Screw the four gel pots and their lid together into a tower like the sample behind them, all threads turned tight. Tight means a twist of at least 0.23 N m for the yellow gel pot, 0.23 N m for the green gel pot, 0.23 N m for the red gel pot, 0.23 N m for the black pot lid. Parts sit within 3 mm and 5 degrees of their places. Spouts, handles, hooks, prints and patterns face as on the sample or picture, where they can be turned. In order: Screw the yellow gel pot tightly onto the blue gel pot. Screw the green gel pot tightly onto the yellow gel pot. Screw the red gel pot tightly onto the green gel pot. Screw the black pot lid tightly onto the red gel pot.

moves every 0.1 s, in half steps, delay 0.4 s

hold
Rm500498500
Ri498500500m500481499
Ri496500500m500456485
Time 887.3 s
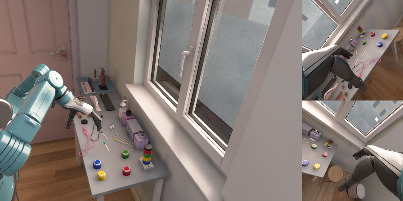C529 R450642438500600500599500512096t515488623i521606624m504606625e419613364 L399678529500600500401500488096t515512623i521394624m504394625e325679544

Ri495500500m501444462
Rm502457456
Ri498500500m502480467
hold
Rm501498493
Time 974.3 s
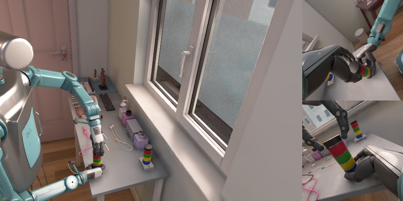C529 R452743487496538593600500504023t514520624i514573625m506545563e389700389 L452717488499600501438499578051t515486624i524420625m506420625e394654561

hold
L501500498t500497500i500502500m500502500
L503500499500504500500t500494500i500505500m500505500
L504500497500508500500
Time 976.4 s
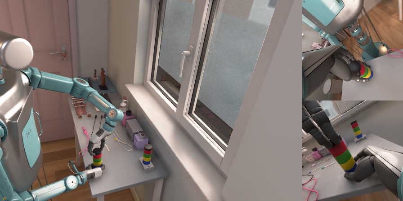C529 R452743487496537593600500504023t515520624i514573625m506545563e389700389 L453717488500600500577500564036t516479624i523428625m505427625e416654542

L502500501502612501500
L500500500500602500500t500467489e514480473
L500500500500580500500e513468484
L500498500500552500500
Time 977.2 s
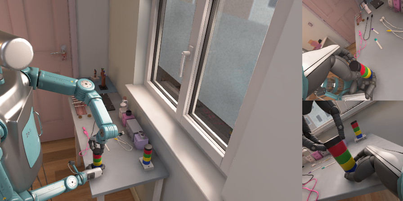C529 R452743487496537593600500504023t515520624i514573625m506545563e389700389 L453718488500600500571500430036t515479624i523428625m505427625e430645520

L500500500502498501500t501481495i499509498m500510497
L500500500502494501500t500498500i500501500m500501500
L498500499500492500500t500501500i500499500m500499500
L498500499500492500500t500501500i500498500m500498500
L500500500500484500500t500501500i500498500m500498500
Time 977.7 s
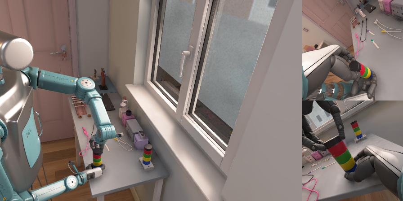C529 R452743487496537593600500504023t515520624i514573625m506545563e389700389 L453717488500600500567500426036t514479624i523428625m505427625e430642519

L500500500500464500500t500502500i500497500m500498500
L500500500500436500500t501507500i500493500m500494500
L500500500501410498500i500493500m501496500
L500500500500396500500t501504500i500496500m501498500e486514535
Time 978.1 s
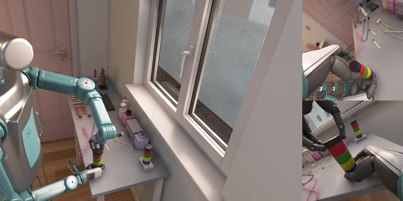C529 R452743487496538593600500504023t514520624i514573625m506545563e389700389 L453718488500600500570500429041t514481624i524426625m505425626e430643519

L500500500500390500500t501500500i500501500
L500500500500388500500i500502500
L498500499500390500500i500501500e461510574
L497500501500390500500
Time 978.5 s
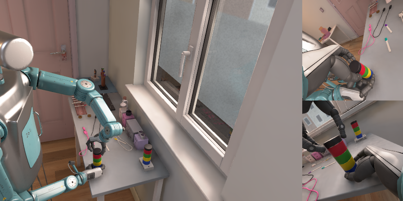C529 R452743487496537593600500504023t514520624i514573625m506545563e389700389 L453717488500600500594500465051t514486624i524420625m506420626e429646522

L500498500500388500500
L500500500500388500500e434504585
L500500500499390497500
L498500499499394497500
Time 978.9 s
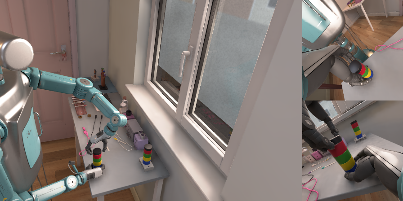C529 R452743487496538593600500504023t514520624i514573625m506545563e390700389 L453718488500600501590500543051t515487624i524420625m506420626e423649534

L497500501500400500500e442486558
L497500501500404500500
L498500499498412499500e458496532
L497500496498416499500e451534519
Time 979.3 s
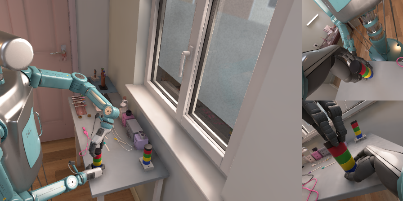C529 R452743487496537593600500504023t514520624i514573625m506545563e389700389 L453717488500600501531499595051t515486624i524420625m506420626e411649551

L497500496498422499500e447562506
L500498500500430500500
L504498502501448498500
L504500500501472498500
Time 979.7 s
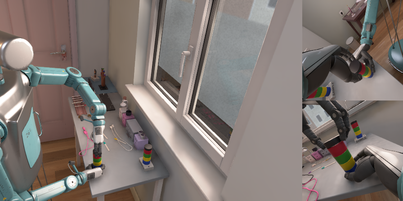C529 R452743487496537593600500504023t514520624i514573625m506545563e389700389 L453717488500600501463499593051t515486624i524420625m506420626e400647561

hold
L500500500
hold
Lt500496500i500504500m500505500
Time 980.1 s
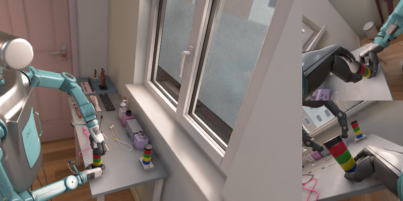C529 R452743487496538593600500504023t514520624i514573625m506545563e389700389 L452717488500600501424499565051t515486624i524420625m506420626e392657561

L500500500500506500500t500495500i500505500
L498500499500508500500t500495500i500505500m500506500
L500500500500506500500t500495500i500505500m500506500
L500500500500514500500i500505500m500506500
L498502499500538500500t500501500i500505500m500500499
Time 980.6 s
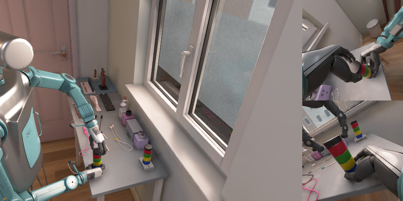C529 R452743487496537593600500504023t514520624i514573625m506545563e389700389 L453717488500600501421500562050t515486624i524421625m506421626e392658561

L498502499499562502500t500490498m500505498
L499502502499576502500t501476494i499509498m500510496
L501502503500582500500t503465489i498514496m499516494
L502500501500590500500i498515496
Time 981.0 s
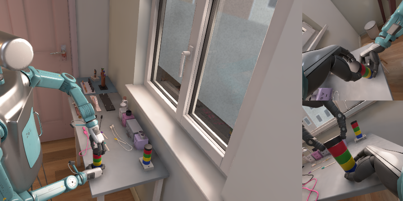C529 R452743487496537593600500504023t514520624i514573625m506545563e389700389 L452717488500600501424500565041t515482625i524426625m506426626e392657561

L500500500500600500500t502467489i498517495m500518494
L500500500498606499500t502468490i498517496
L500500500500606500500t501468490
L501500498500594500500
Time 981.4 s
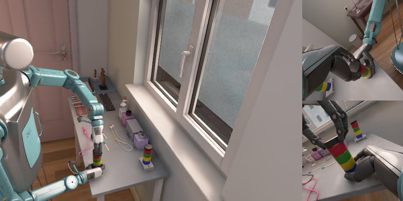C529 R452743487496537593600500504023t514520624i514573625m506545563e389700389 L452718488500600501461499592038t516480624i524428625m506427625e399651560

L501500498500578500500e553490442
L500500500500566500500
L502500501502560501500
L502500501502558501500
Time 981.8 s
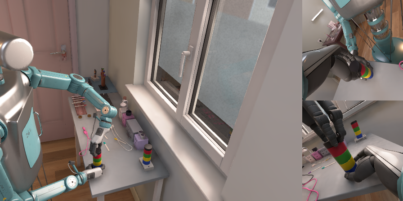C529 R452743487496538593600500504023t514520624i514573625m506545563e389700389 L452718488500600500539500592037t516480624i524428625m507428625e410652550

L500500500501556498500e530486460
L500500500500556500500
L502500501500556500500
L500500500500556500500
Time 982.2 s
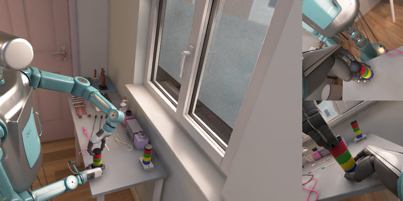C529 R452743487496538593600500504023t514520624i514573625m506545563e389700389 L452718488500600499576500565037t516480624i524428625m507428625e419651539

L500500500501554498500
L500500500500542500500
L500500500500500500500
Lt498466489m499516495
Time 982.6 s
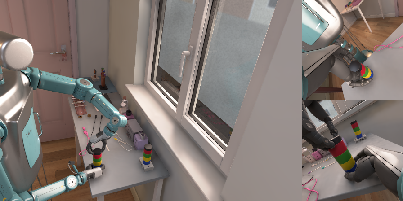C529 R452743487496538593600500504023t515520624i514573625m506545563e389700389 L453718488500600500597500524036t516480624i524428625m507428625e425649530

hold
hold
hold
L500500500500502500500
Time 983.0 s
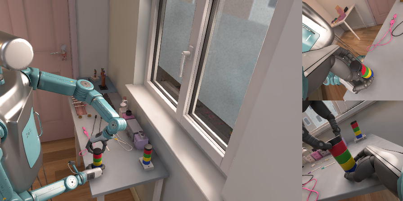C529 R452743487497537593600500504023t515520624i514573625m506545563e389700389 L453718488500600500600500500036t518480624i524428625m507429625e426649526

L500500500500510500500
L500500500500520500500
L500500500500524500500
L500500500500522500500
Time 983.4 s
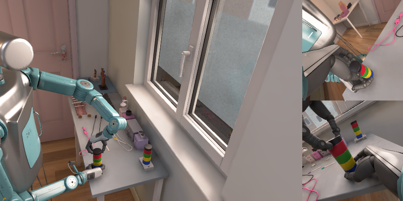C529 R452743487496538593600500504023t515520624i514573625m506545563e389700389 L453718488500600500600500505036t516480624i524428625m505428625e426649527

L500500500501514498500
Lt497467489
hold
L500500500500502500500
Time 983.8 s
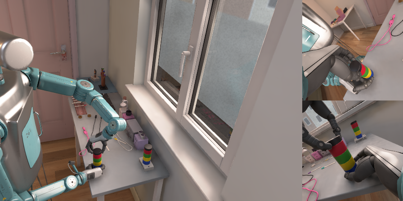C529 R452743487497538593600500504023t515520624i514573625m506545563e389700389 L453718488500600499600500494036t517480624i524428625m505429625e427649525

hold
Lt497475493i499513497m501512496
L500500500500498500500t499491498i500504499m500504499
L500500500500494500500t500501500i500499500m500499500
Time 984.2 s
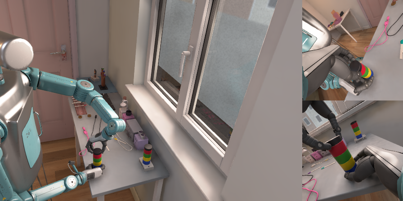C529 R452743487497538593600500504023t515520624i514573625m506545563e389700389 L453718488500600500599500488036t518480624i524428625m505429625e427648525

L502500501500494500500t500501500i500499500
L500498500500494500500t499501500i500498500m500498500
L500488500500488500500t499502500i500498500m500498500
L500474500500478500500t499505500i500495500m500494500
L497462501500462500500t498510500i500490500m501489500e494482533
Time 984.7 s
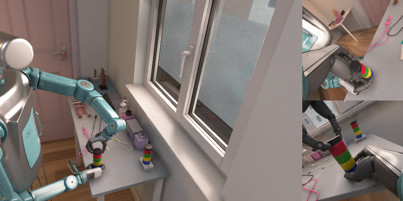C529 R452743487497538593600500504023t515520624i514573625m506545563e389700389 L453718488500600500600500491039t518482624i524427625m505427626e427649525

L493454501500450500500t498512500i500487500m501486500e486480547
L482452504500442500500m501490500e477484560
L472454506500438500500e464488572
L463460505499438502500e455490576
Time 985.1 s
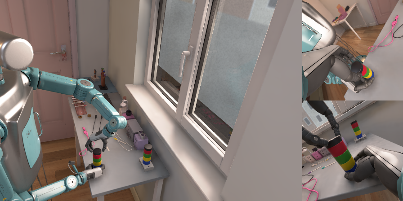C529 R452743487496537593600500504023t514520624i514573625m506545563e389700389 L453714488500600500600500503047t518485624i524423625m505423626e426648527

L459468505499440502500t499500500
L461476504499448502500
L466482505499456502500
L475488505499468502500
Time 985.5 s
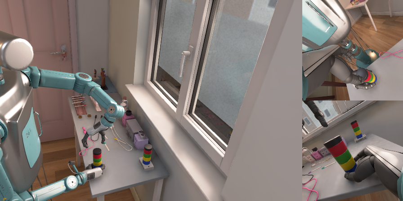C529 R452743487496537593600500504023t514520624i514573625m506545563e389700389 L448704489501600500590499544069t516495624i524411626m506411626e422644539

L483492502500480500500
L491498500
L496500500500498500500
hold
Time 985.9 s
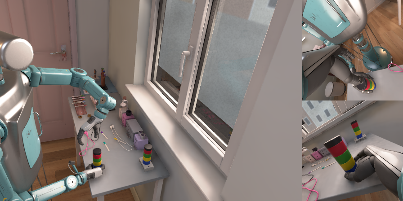C529 R452743487496537593600500504023t514520624i514573625m506545563e390700389 L441699490500600500568500573069t515495624i524411625m506411626e412643553

hold
Rt501521495i504480496
Rt500507499i501493499
Rt500499500i499500500
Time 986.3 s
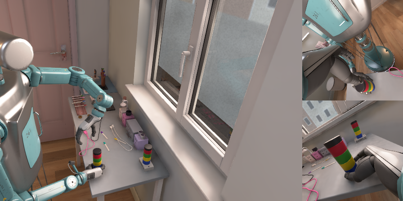C529 R452743487496537593600500504023t514520624i514573625m506545563e390700389 L439699490500600500564500577069t515495624i524411625m506411626e408643556

Rt500498500i499501500
Rt500498500i500501500
Rt500498500i500502500
Rt500494500i500505500m500500502
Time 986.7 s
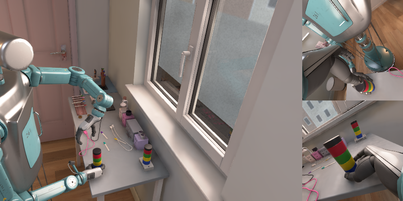C529 R452743487496537593600500504024t514520624i515574626m506545563e389700389 L439699490500600500564500577069t515495624i524411625m506411626e408643556

Rt500490500i500511500m500499506
Rt501490500i501510500m500500506
Rm500500506
Rt501497500i501502500m500500506
hold
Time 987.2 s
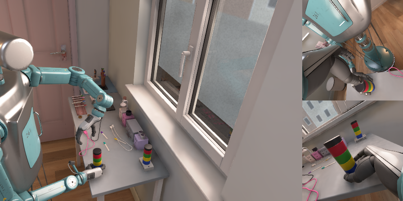C529 R452743487496538593600500504032t514515624i514578626m506545564e390700389 L439699490500600500564500577069t515495624i524411625m506411626e408643556

R501498498
R502492483
R503482465m500500501
R502466445 L501500498
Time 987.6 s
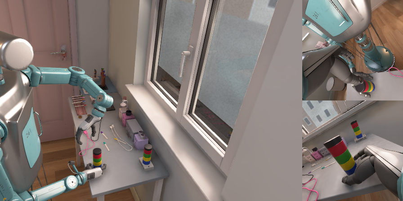C529 R452743487496538593600500504044t515507624i515587626m506544572e389700389 L439699490500600500564500577069t515495624i524411625m506411626e408643556

R502454436
R501450439
R501452451
R502462467
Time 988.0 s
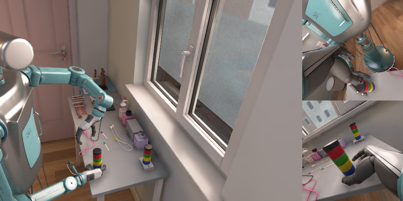C529 R453741482496538593600500504044t515506624i515587626m506544574e391700384 L439699490500600500564500577069t515495624i524411625m506411626e408643556

R501474480
R501488489
hold
R500500500
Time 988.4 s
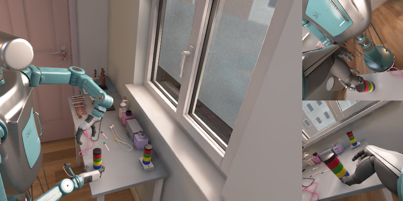C529 R453731471496538593600500504044t515506624i515587626m506544574e396697365 L439699490500600500564500577069t515495624i524411625m506411626e408643556

hold
hold
hold
hold
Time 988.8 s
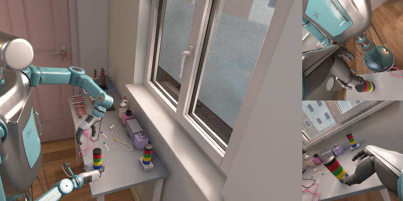C529 R453728468496538593600500504044t515506624i515587626m506544574e398696361 L439699490500600500564500577069t515495624i524411625m506411626e408643556

hold
hold
hold
hold
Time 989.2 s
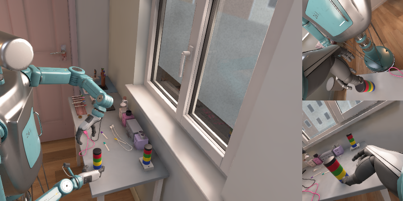C529 R453728469496538593600500504044t515506624i515587626m506544574e398696361 L439699490500600500564500577069t515495624i524411625m506411626e409643556

hold
hold
hold
hold
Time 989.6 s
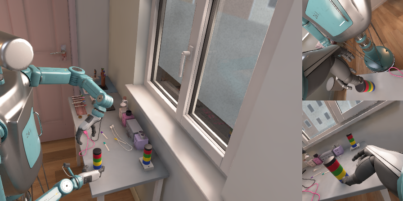C529 R453728469496538593600500504044t515506624i515587626m506544574e398696361 L439699490500600500564500577069t515495624i524411625m506411626e409643556

done
